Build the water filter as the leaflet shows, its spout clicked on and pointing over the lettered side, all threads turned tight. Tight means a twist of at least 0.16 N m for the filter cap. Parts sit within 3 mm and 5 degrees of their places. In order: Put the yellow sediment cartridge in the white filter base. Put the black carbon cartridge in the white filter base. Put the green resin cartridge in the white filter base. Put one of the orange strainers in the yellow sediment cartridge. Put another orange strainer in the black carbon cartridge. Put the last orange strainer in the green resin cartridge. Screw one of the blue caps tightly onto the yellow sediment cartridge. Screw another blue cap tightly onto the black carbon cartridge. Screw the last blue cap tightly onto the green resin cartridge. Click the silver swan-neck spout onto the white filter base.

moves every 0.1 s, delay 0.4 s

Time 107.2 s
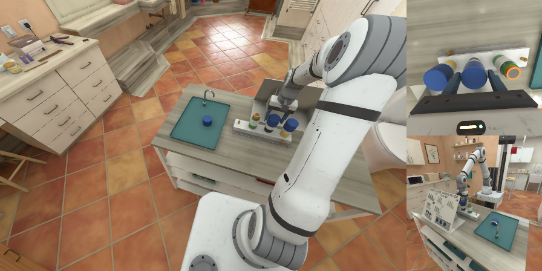C555 R587644374500600500401500512064e562530305

R500499499500438500500
R500499500500439501500
R500500500500439501500
R500500500500438501500
R500500500501438500500
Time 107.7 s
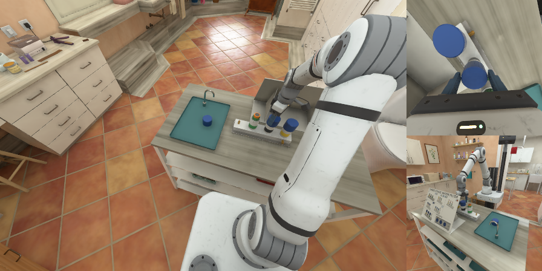C555 R587644374500600500446500416064e562530305

R500500500501439500500
R500500499500444501500
R500500500500453501500
R500500500500468500487
R500499500500485500500
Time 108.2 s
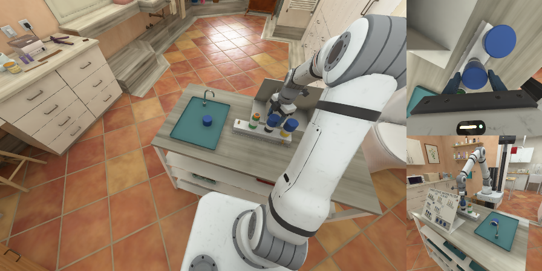C555 R587644374500600500551500414064e562530305

hold
R500500500
hold
hold
R500500500500509500495
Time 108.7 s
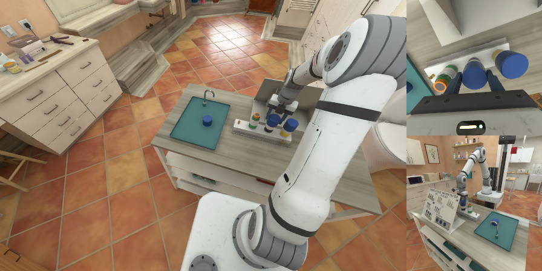C555 R587644374500600500586500449055e562530305

R500500500500523500500
R500500500500538499500
R500500500500551499500
R500500500500559499500
R500500500500561499500
R500500500500561499500
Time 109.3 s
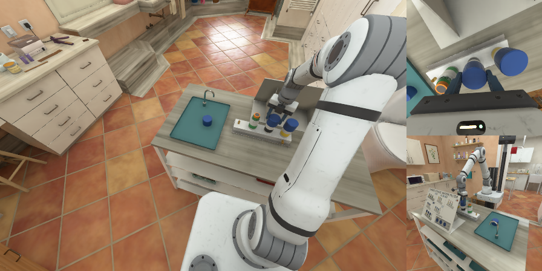C555 R587644374500600500572500431055e562530305

R500500500499561499500
R500500500499562500500
R500500500500562500500
R500500500500562500500
R500500501500562500500
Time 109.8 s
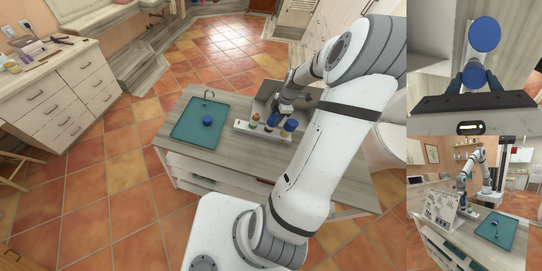C555 R587644374500600500475500403055e562530305

R500500501500561499500
R500500501500561499500
R500500501500562499500
R500500501500562499500
R500500501499562499500
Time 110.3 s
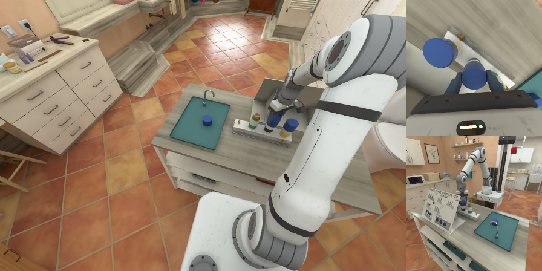C555 R587644374500600500402500481055e562530305

R500500500499561499500
R500500500499561499500
R500500500500562499500
R500500500499562499500
R500500500499561499500
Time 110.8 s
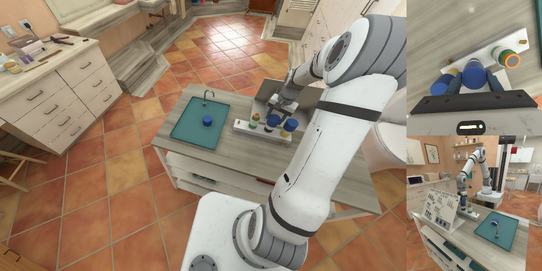C555 R587644374499600500440500580055e562530305

R500500500499561500500
R500500500500562500500
R500500500500562500500
R500500500500562500500
R500500500500556499500
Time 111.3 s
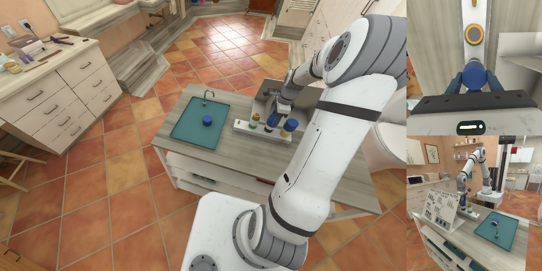C555 R587645374500600500545500589055e562530305

R500499500499547500500
R500499500499532500500
R500499500500515499500
hold
hold
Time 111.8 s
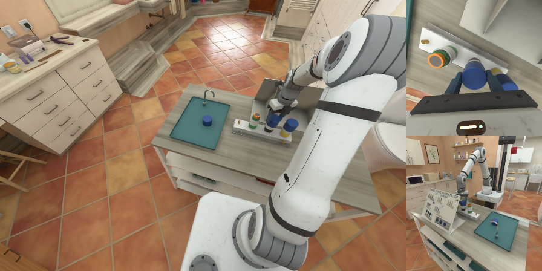C555 R587645374500600500600500504055e562530305

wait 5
R500498500500500500510
R500498500500500500509
hold
hold
R500501500500492500500
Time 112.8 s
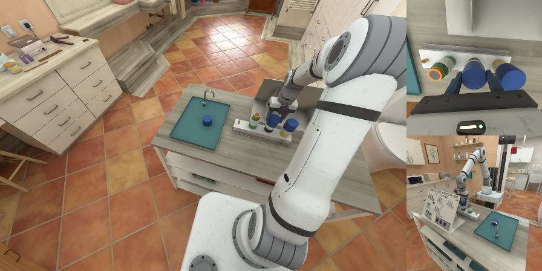C555 R587645373499600500599501484055e562530305

R500501500500478500500
R500500500500462500500
R500499500500449500500
R500499500500441500500
R500500499500439501500
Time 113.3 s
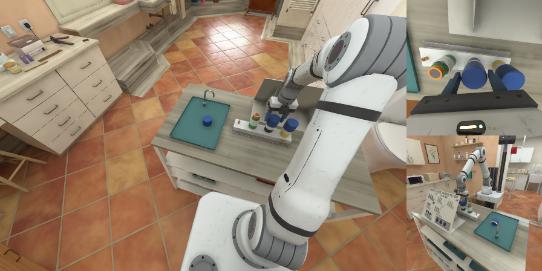C555 R587644374500600500600500498064e562530305

R500500499500438501500
R500500500500438501500
R500500500500438500500
R500500500500439500500
R500500500500439501500
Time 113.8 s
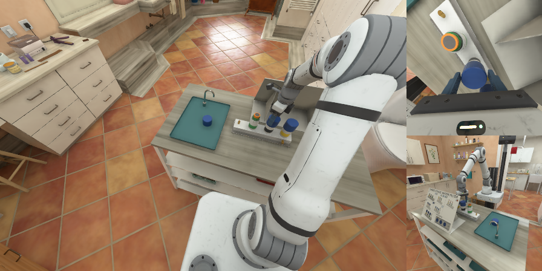C555 R587644374500600500554500584064e562530305

R500499500500439501500
R500500500500438501500
R500500500500438500500
R500500500500439500500
R500499500500439501500
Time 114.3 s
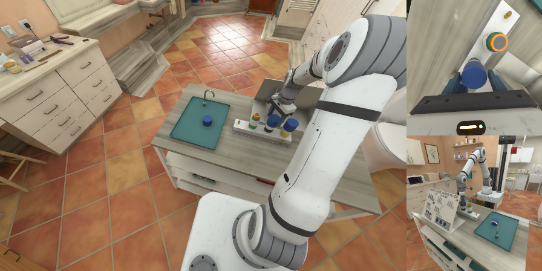C555 R587644374500600500448500585064e562530305

R500499499500438501500
R500500499500438500500
R500500500500439500500
R499500500500439501500
R500500500500438501500
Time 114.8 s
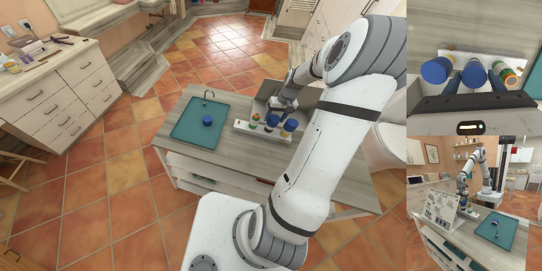C555 R587644374500600500400500490064e562530305

R500500500500438500500
R500500500501439500500
R500500500500439501500
R500499500500438501500
R500499500500438500500
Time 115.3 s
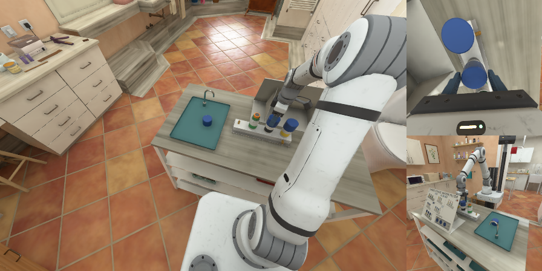C555 R587644374500600500466500406064e562530305

R500500500501444500500
R500500499500454501500
R500500500500469501487
R500500500500485500500
hold
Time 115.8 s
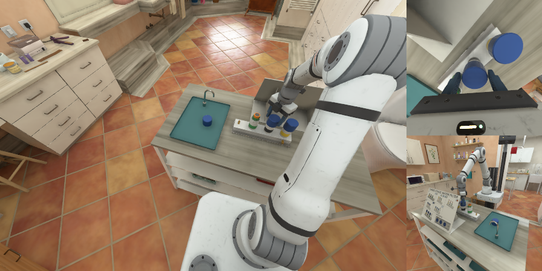C555 R587644374500600500567500426064e562530305

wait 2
R499499500500500500495
R499499500500508500500
R499500500500522500500
R499500500500539500500
R499500500500552500500
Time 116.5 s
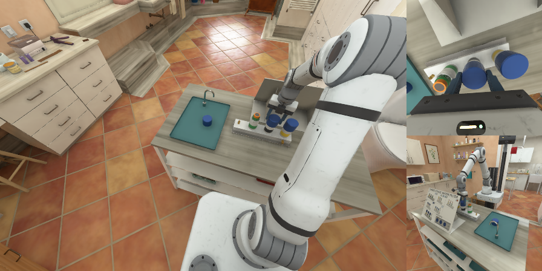C555 R587644374500600500585500448055e562530305

R499500500500559499500
R499500500500562499500
R499500500500563499500
R499500500500563500500
R499500500500562500500
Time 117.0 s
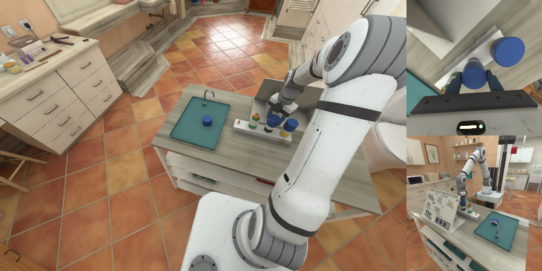C555 R587645374500600500541500409055e562530305

R499499501500562500500
R499499501499563500500
R499499501499563499500
R499499501500562499500
R500499501500562499500
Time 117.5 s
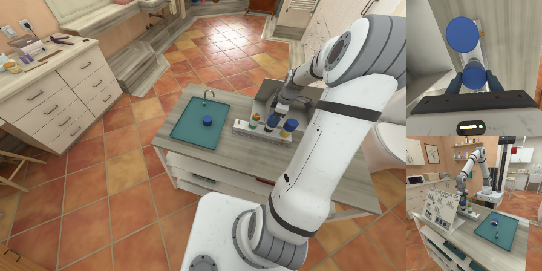C555 R587645373500600500436500423055e562530305

R500499501500562499500
R500499501500563499500
R500499501500563499500
R500499501500562499500
R500499501500562498500
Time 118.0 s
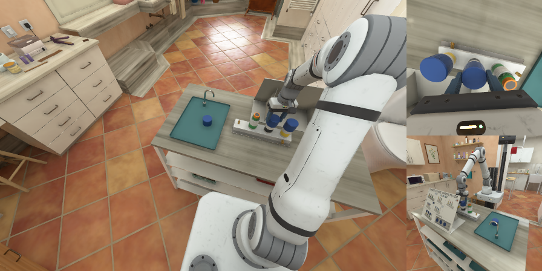C555 R587645373500600500403500524055e562530305

R500499501499562498500
R500499500499562499500
R500499500499563500500
R500499500499563500500
R500499500499562500500
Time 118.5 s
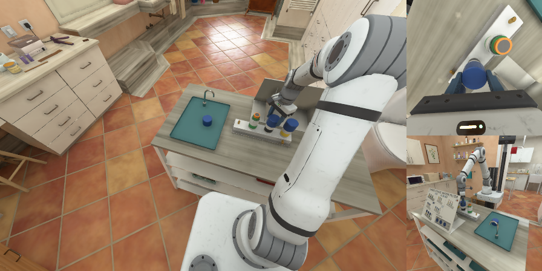C555 R587645374500600501479499598055e562530305

R500499500499561500500
R500499500499561500500
R500499500500556500500
R500499500500547500500
R500499500500532500500
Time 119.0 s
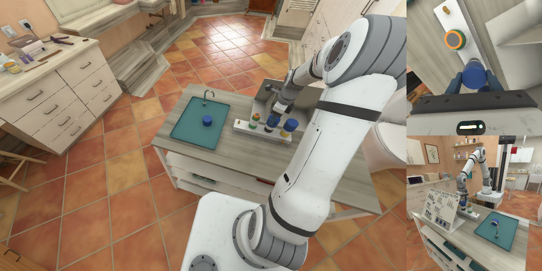C555 R587645374500600500579500561055e562530305

R500499500500515500500
hold
hold
R500499500500500500510
R500499500500500500509
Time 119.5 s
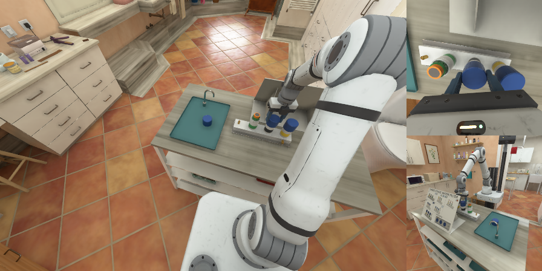C555 R587645374500600500599500485055e562530305

hold
hold
R500500500500498500500
R500500500500486500500
R500500499500472500500
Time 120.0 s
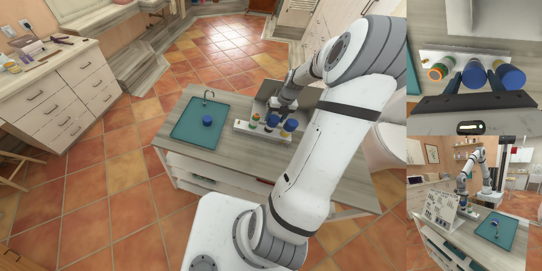C555 R587645374500600500599500484064e562530305

R500500499500457500500
R500500500500447500500
R499500500500443501500
R499500500500443501500
R500499500500451500500
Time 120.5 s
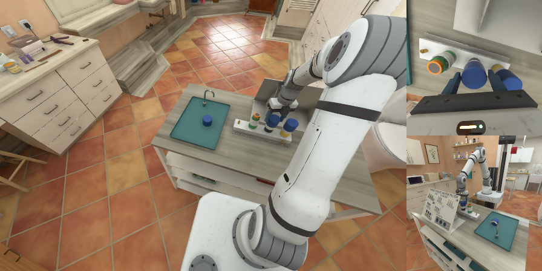C555 R587645374500600500598500521064e562530305

R500499500500462500487
R500500500500478500500
hold
hold
R501500500500502500500
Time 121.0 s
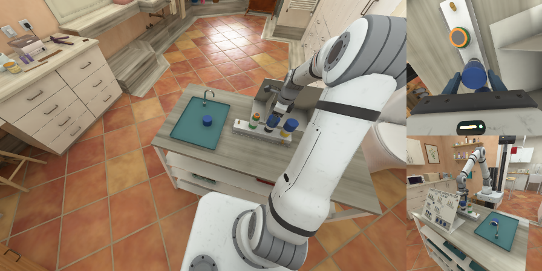C555 R587645374500600500543500590064e562530305

R501500500500511500495
R501500500500522500500
R501500500500533500500
R501500500500540500500
R501500500500543500500
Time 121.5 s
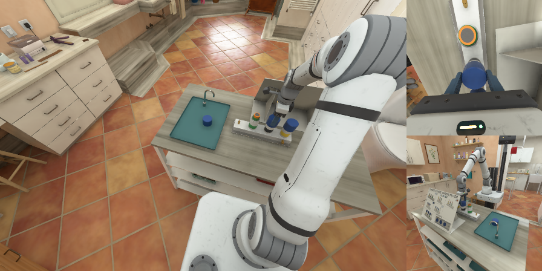C555 R587645374500600500542500591055e562530305

R500500500500540499500
R500500500500533499500
R500500499500527500500
R500500499500528499500
R500500499500532499500
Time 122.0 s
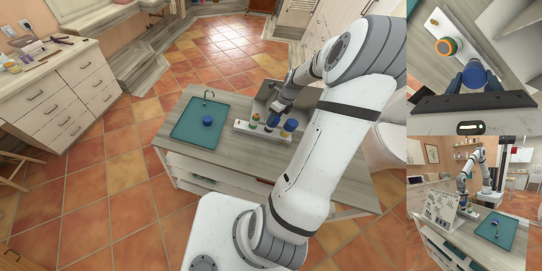C555 R587645374500600500590500544055e562530305

R500500499500529500500
R500500499500522500500
R500500500500513500500
hold
hold
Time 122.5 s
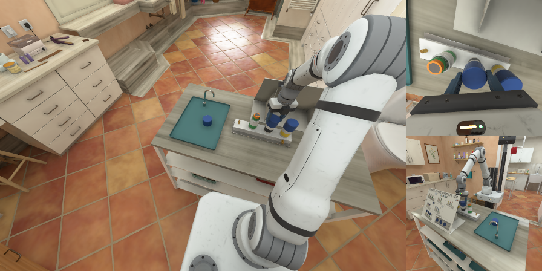C555 R587645374500600500600500495056e562530305

hold
hold
R500501500
hold
hold
R500501500500501500510
R500501500500501500509
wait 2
R500500499500495500500
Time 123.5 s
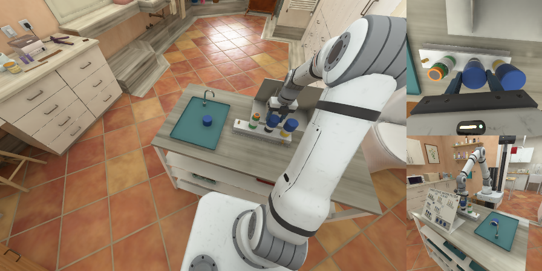C555 R587645374500600500599500484055e562530305

R500500500500484500500
R500499500500473500500
R499499500500464500500
R499500500500462500500
R500500500500467500500
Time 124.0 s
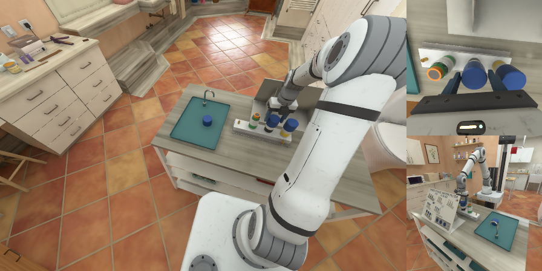C555 R587645374500600500600500494064e563531305

R500500500500478500487
R500500499500490500500
R500500499
hold
hold
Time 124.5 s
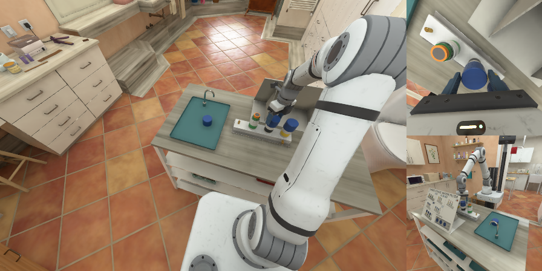C555 R587645374500600500587500549064e562531305

hold
R500500500500504500495
R500500500500511500500
R500500500500520500500
R500500500500526500500
R500500500500529500500
R500500500500529500500
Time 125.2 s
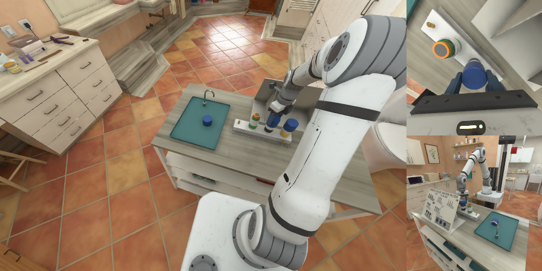C555 R587645374500600500588500548056e562531305

R500500500500527500500
R500500500500525500500
R500500500500519500500
R500500500500510500500
R500499500500504500500
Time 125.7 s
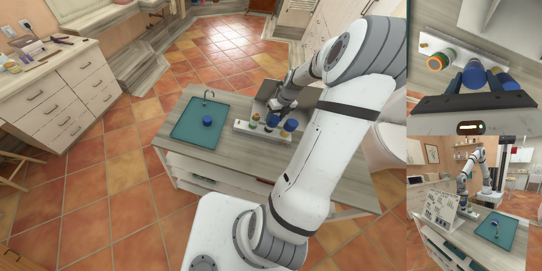C555 R587645374500600500600500505056e562531305

hold
hold
R500499499500501500513
hold
hold
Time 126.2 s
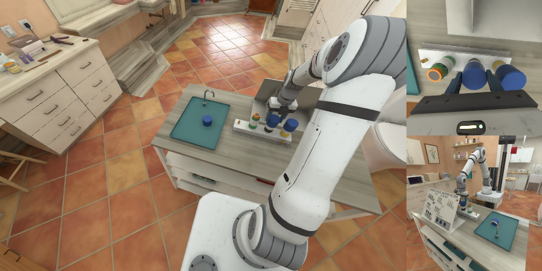C555 R587645374500600500599500485055e562531305

R500500500
R500496500
R500487500
R497476501500497500500
R492468502500491500500
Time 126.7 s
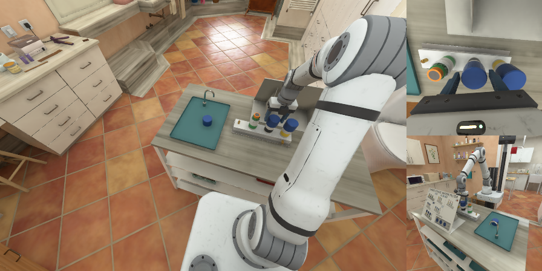C555 R587645374500600500599500484068e562531305

R481472505500478500506
R468487508500462500500
R458501511500450501500
R453510512500444501500
R451512512500442501500
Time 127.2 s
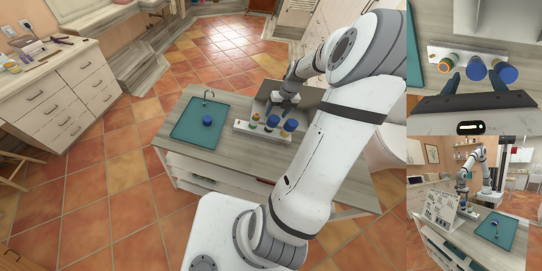C555 R584634375500600500600500499068e559527301

R450513512500441501500
R450513513500441501500
R451513513500441501500
R451513512500441501500
R451513512500441501500
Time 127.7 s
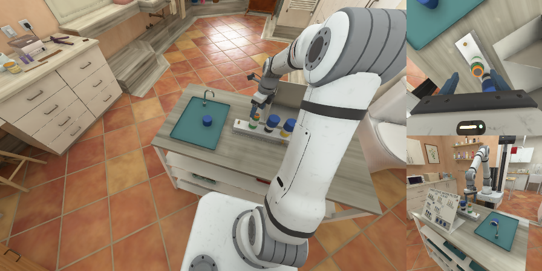C555 R560637381500600500555500583074e550528305

R451513512500442501500
R452513512500442501500
R453514511500441501500
R454514512500441501500
R456515511500443501500
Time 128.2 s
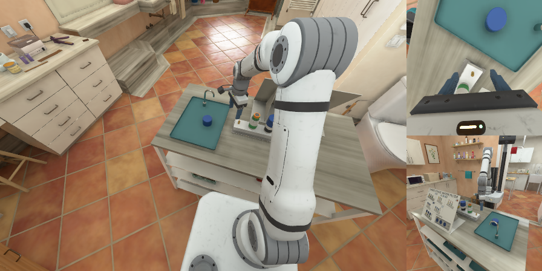C555 R534644388500600500453500588074e539533312

R460515510500446501500
R469512507500456501500
R479508505500469501500
R489505503500483500500
R496502500500493500500
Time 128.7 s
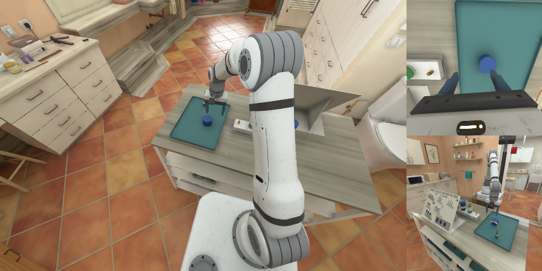C555 R511652394500600500400500504074e527541320

hold
hold
hold
hold
R500507500
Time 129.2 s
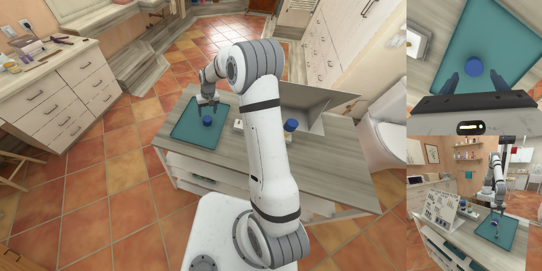C555 R505654395500600500404500473074e524544322

R500515500
R500524501
R500528501
R500526500
R500519500501500500477
R500509500
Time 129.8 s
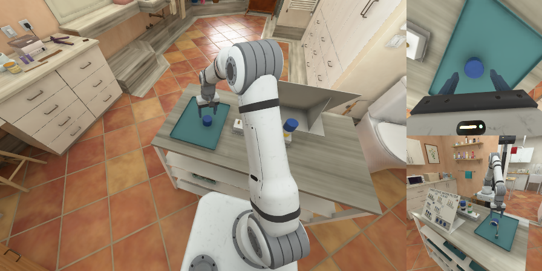C555 R505658395500600500404500474074e524547324

R500503499
hold
hold
hold
hold
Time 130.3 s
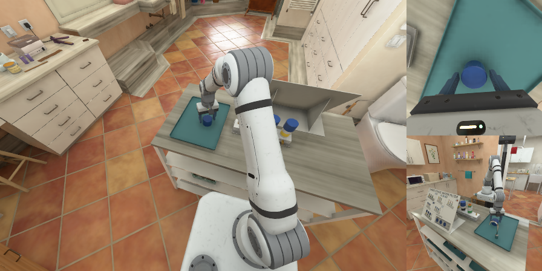C555 R505668396500600500404500474063e523551328

R500500500500500500495
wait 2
R500494500500494500500
R501486500500486500500
R505474498500473501500
R511466496499460501500
R524466491499450500500
R538470487500445500500
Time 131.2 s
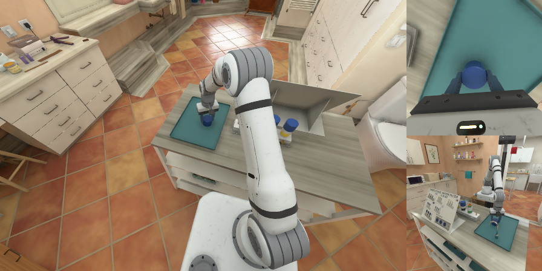C555 R505667395500600500405500468055e523549326

R547473484500443500500
R549474482500442500500
R549475482500442500500
R549475482499442500500
R550475483499442500500
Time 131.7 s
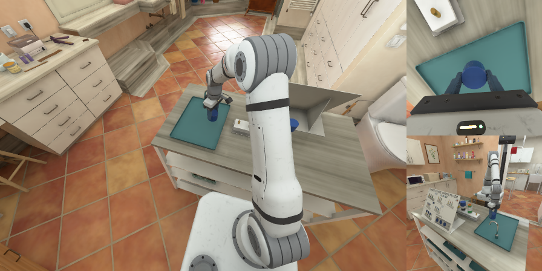C555 R517651391499600500458500409055e532537317

R548476483500443500500
R544478484500447500500
R539481486500454500500
R528486490500467500500
R517491494500479500500
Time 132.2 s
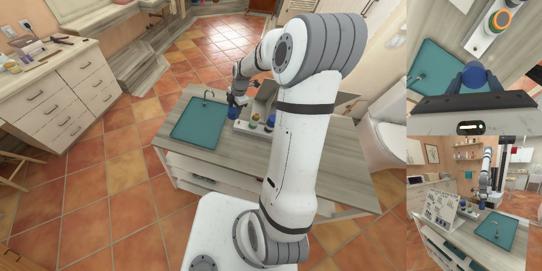C555 R542638382499600500558500418055e544528304

R508496497500490499500
hold
R500500500500499500500
hold
hold
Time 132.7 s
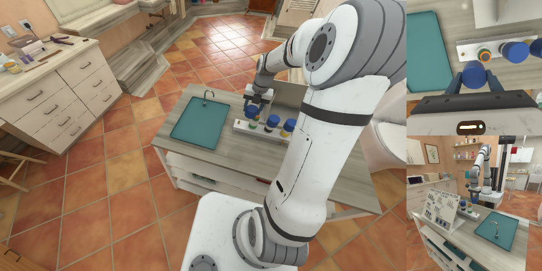C555 R558631376500600500595501468055e549524298

R507501504500502500500
R515503508500504500500
R522509511500505500500
R523514510500505500500
R515521506
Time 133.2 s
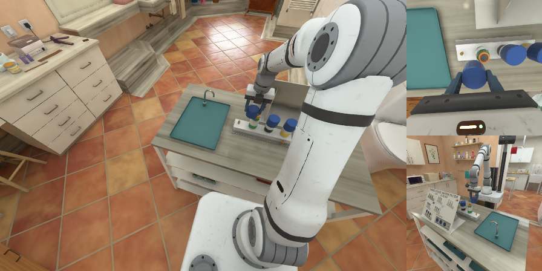C555 R558631376500600500595500470055e549525299

R506524503
R500522500
R499515499
R500508499
hold
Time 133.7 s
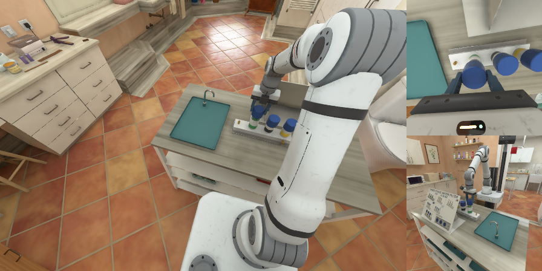C555 R567638380499600500593500463055e553529306

hold
R500500501500515500500
R499500501500532500500
R499500501500547500500
R499500501500556499500
